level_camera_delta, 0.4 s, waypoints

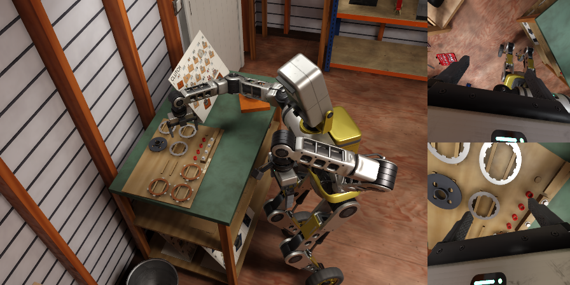R -282 1426 1346, 2 100 0, 96 -2 29, 110. L 102 1060 732, 0 100 0, -26 0 96, 110. Base. Camera 1527, -7 75 66, 100 10 0

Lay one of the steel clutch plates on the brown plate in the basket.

R462539469500505501500 L500500500 B500500500
